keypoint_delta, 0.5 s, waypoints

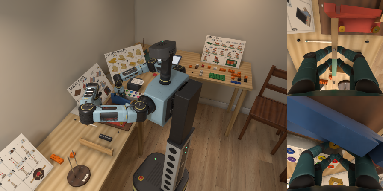R -193 1161 1409, 0 97 26, -100 1 -3, 22, tips 18 -21 131, 19 18 131, -19 6 131, -19 -6 131. L -330 1050 1086, -3 100 2, 94 4 -34, 5, tips 20 9 130, 19 -12 131, -19 -12 130, -19 9 130. Base. Camera 1212, 1 64 77, 100 -1 0

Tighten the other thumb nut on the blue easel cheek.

R494500502506500484548500505t500532483i500457471m500461467r500538467 L500500501496499501505500497t500474484i499541468m499539470r499461469 B500500500
